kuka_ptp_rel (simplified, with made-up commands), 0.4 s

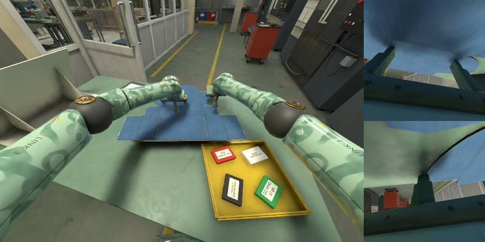R joints 89 9 -86 31 73 -51 46, 808 -187 16, 67 -1 -74, 0 100 -2, 0. L joints 93 2 -97 46 74 -64 76, 749 43 18, 62 0 -78, -1 100 0, 110. Torso joints 255. Base. Head 0 46. Camera 180 -1 440, 70 0 -72, 0 -100 0

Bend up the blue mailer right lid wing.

R: PTP_REL {A1 0.21, A2 2.58, A3 2.12, A4 3.41, A5 2.11, A6 -0.14, A7 0.54}
R: GRIP(4.1)
L: PTP_REL {A1 0.02, A2 0.06, A3 -0.01, A4 0.18, A5 -0.05, A6 -0.06, A7 0.15}
L: GRIP(109.7)
